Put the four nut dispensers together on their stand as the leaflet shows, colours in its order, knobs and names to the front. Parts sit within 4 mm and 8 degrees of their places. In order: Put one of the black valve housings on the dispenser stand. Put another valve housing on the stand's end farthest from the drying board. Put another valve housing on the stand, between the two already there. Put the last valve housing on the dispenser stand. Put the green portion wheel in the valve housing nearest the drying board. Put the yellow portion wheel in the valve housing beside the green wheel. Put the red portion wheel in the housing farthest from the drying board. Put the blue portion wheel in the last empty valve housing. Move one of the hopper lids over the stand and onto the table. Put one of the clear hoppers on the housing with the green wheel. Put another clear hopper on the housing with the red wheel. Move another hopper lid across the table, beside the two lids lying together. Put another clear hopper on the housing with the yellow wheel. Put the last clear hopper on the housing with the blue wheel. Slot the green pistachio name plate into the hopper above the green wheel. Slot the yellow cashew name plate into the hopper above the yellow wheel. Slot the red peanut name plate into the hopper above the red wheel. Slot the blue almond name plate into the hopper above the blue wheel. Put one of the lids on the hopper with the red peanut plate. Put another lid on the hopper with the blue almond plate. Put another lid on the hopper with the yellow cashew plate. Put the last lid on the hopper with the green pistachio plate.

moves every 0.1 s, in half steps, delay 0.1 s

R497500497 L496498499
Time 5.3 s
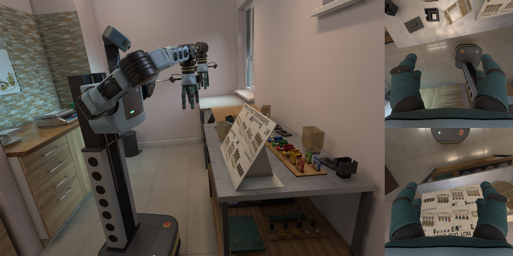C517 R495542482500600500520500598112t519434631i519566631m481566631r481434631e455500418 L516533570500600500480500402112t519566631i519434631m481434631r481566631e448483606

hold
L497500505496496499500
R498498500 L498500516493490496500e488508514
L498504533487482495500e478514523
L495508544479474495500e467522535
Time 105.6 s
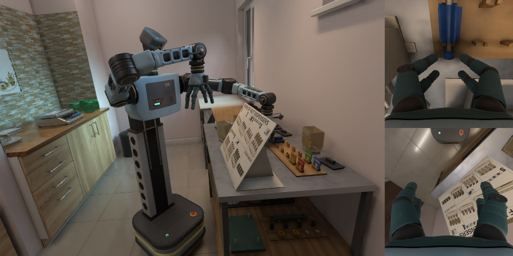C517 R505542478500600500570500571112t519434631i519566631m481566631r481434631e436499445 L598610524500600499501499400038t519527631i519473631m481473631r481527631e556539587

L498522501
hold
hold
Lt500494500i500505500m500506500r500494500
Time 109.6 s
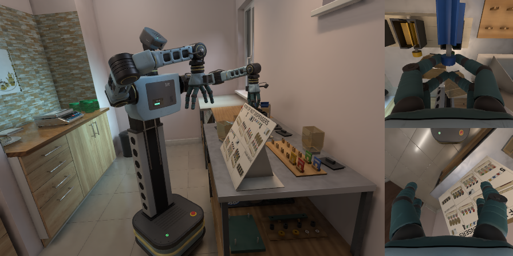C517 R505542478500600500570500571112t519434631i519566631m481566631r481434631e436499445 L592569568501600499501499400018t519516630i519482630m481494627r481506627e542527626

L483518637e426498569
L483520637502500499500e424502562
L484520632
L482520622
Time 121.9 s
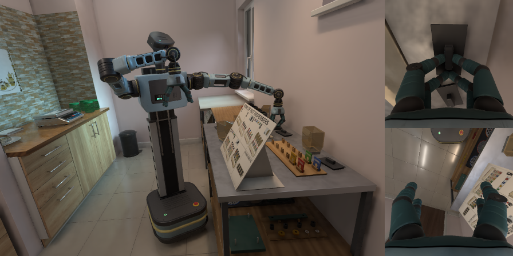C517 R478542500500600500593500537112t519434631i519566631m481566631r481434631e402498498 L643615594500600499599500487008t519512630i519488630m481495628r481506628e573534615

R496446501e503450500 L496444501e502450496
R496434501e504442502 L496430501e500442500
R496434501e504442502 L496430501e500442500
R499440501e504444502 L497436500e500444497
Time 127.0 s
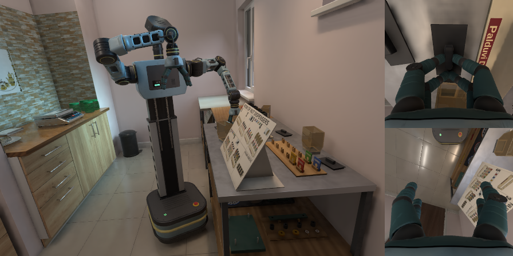C517 R478522500500600500593500537112t519434631i519566631m481566631r481434631e403477498 L571613605502600500600498499008t519512630i519488630m481495628r481506628e550504655

hold
hold
hold
hold
Lt500492497i500514494m500509496r500491496
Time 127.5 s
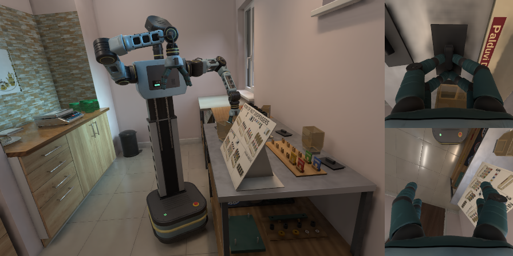C517 R478522500500600500593500537112t519434631i519566631m481566631r481434631e403477498 L571615605501600499600499499008t519512630i519488630m481495628r481506628e551504655

L499496501t500501500i500501500m500501500r500501500
Lt500502500i500498500m500498500r500502500
Lt500504500i500496500m500496500r500504500
Lt500505500i500494500m500491501r500507501
L496498501t500506500i500494500m500490502r500509502
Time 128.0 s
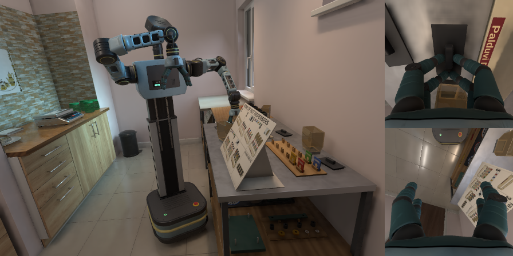C517 R478522500500600500593500537112t519434631i519566631m481566631r481434631e403477498 L571614605501600499600499499015t519515630i519485631m481492628r481509628e551504655

Li500496500m500491502r500509502
Lt500502501m500493502
L497490500r500504501
L499478501
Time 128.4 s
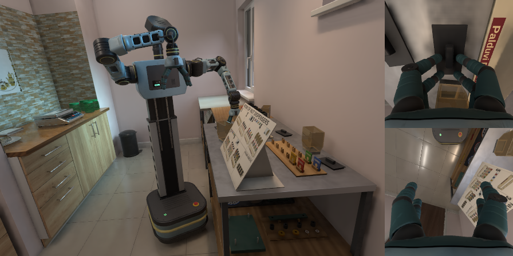C517 R478522500500600500593500537112t519434631i519566631m481566631r481434631e403477498 L570614605501600499600499499024t519520631i519480631m481482631r481518630e551504655

L493454507503502500500t500512500i500487500m500486500r500514501
L484424521503504500500t500524500i500476501m500474500r500526501e448466535
L479398536506508500500t500523500i500477500e425448545
L481378547507514499500e417426537
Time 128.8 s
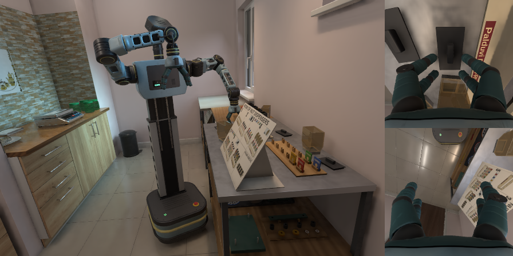C517 R479522500500600500593500537112t519434631i519566631m481566631r481434631e403477498 L570606606501600500600499498054t519536632i519466632m481466632r481533632e547501658

L497370552510518499500e423412523
L522370553511522500500i500497500e432420512
L553380551514524501500e455446504
L582396550514524501500
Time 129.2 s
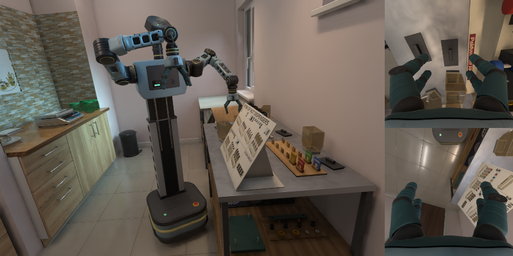C517 R478522500500600500593500537112t519434631i519566631m481566631r481434631e403478498 L570585615502600505599499488073t519545631i519455631m481456631r481544631e534488663

L603416546514524501500
L620434544514524498500
L630450543513524496500e550508478
L637464542512522495500e560518474
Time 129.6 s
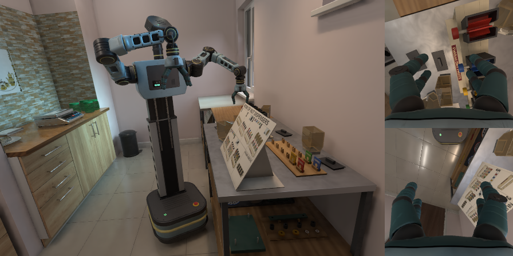C517 R478522500500600500593500537112t519434631i519566631m481566631r481434631e403478498 L587572622503599513597500474074t519545631i519455631m481455631r481544631e533484662

L639480540512522495500e566522468
L640494542512520495500e574528462
L639510543512520495500e577536456
L637526545510518493500
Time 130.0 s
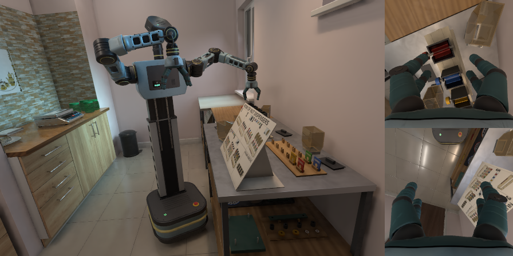C517 R478522500500600500593500537112t519434631i519566631m481566631r481434631e403478498 L610569629506598518593501463074t519545631i519455631m481455631r481544631e544487657

L629542544510518493500
L616554542509514492500
L593554536507510493500
L568544527505506493500
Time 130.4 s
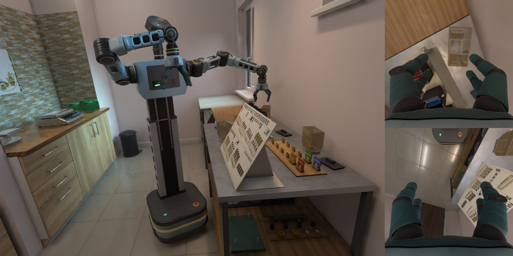C517 R479522500500600500593500537112t519434631i519566631m481566631r481434631e402478498 L631576636509597522589502455074t519545631i519455631m481455631r481544631e556495648

L542528519
hold
hold
L500500503
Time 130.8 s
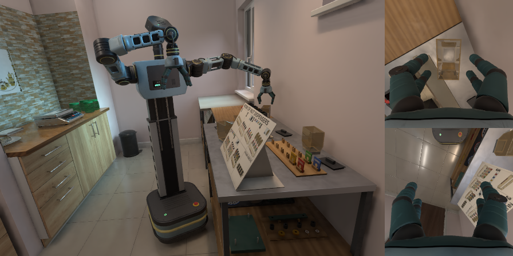C517 R478522500500600500593500537112t519434631i519566631m481566631r481434631e402478498 L639581639512597523588501453074t519545631i519455631m481455631r481544631e562500642

hold
hold
L497512503
L497528503
L496546504
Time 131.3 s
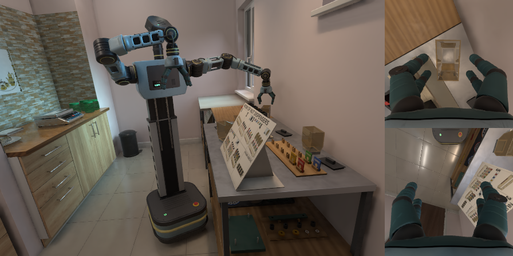C517 R478522500500600500593500537112t519434631i519566631m481566631r481434631e402478498 L639582639512597523588500453074t519545631i519455631m481455631r481544631e562500642

L497556503t500495500i500506500m500506500r500495500
L497554503t500489500i500512500m500512500r500489500
L496542501t500489500m500512500
L497524503t500493500i500506500m500506500r500494500
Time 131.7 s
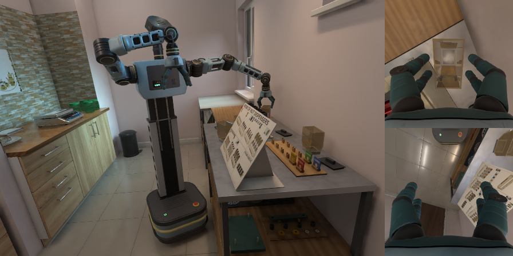C517 R478522500500600500593500537112t519434631i519566631m481566631r481434631e402478498 L639590639512597523588500453065t519541631i519459631m481460631r481541632e565502639

L496510501t500495499i500510499m500510499r500491499
Lt500485497i500524495m500524495r500476495
Lt500475493i500537487m500538487r500462487
Lt500474493i500538487m500538487r500461486
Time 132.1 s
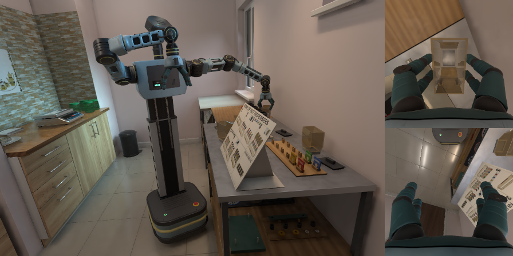C517 R478522500500600500593500537112t519434631i519566631m481566631r481434631e402478498 L639593639512596523588500453053t519535631i519466631m481466631r481535631e565503638

Lt500475493i500537487
Lt500477494i500535488m500536488r500464488
Lt500478494m500535488r500465488
Lt500479495i500533489m500534489r500466489
Lm500533489r500467489
Li500532490r500467490
Lm500532490
L497494500
L497482500
L495462488500504500500
L488438470499514501500e481480526
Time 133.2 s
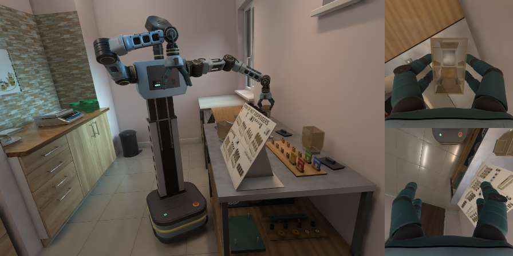C517 R479522500500600500593500537112t519434631i519566631m481566631r481434631e402478498 L639592639512596523588500453052t519534631i519466631m481466631r481534631e565503638

L481418444499524501500e476478533
L476406424500532500500
L474400413500538500500
L474400407500542500500
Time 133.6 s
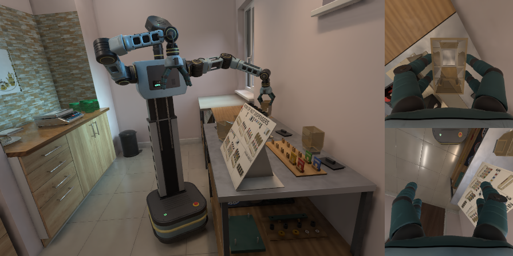C517 R478521500500600500593500537112t519434631i519566631m481566631r481434631e402478498 L636580630515597521581500441052t519534631i519466631m481466631r481534631e561499643

L472402406500544500500
L472402406500546500500
L468406404499550501500
L464410402499552501500e499498501
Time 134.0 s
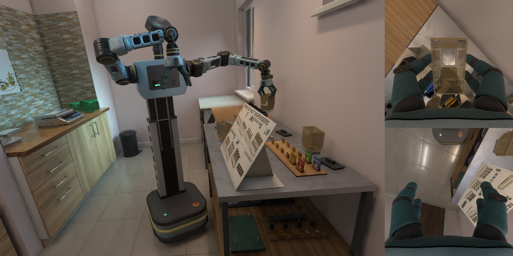C517 R478522500500600500593500537112t519434631i519566631m481566631r481434631e402478498 L632564614520596517564500423052t519534631i519466631m481466631r481534631e558495646

L457418398499554501500
L452428395500554500500t500480495r500468490
L445444390500554500500
L436460387499552501500
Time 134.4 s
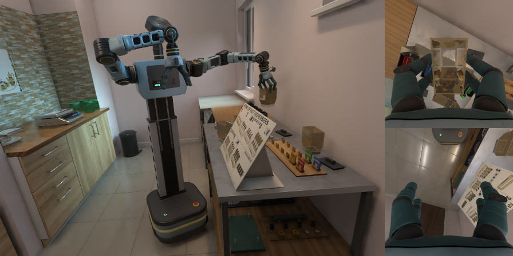C517 R478522500500600500593500537112t519434631i519566631m481566631r481434631e402478498 L626551598524596511538500408052t519534630i519466631m481466631r481534631e558494646

L428476387499550501500
L422492387499548501500
L419506392499542501500
L422516398499534501500
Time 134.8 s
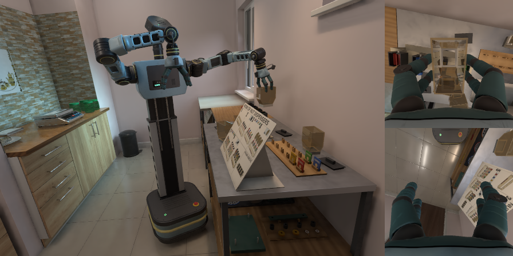C517 R478522500500600500593500537112t519434631i519566631m481566631r481434631e402478498 L615548579526596504511501401052t519534630i519466631m481466631r481534631e560495643

L434518417499522501500e527522464
L450516437
L467510462499506501500
hold
